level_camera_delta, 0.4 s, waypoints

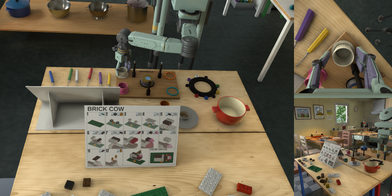R -50 1087 1295, 0 100 0, 67 0 74, 73. Base. Camera 1139, 7 71 70, 100 -9 0

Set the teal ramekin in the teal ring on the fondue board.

R502433492500500500499 B500500500
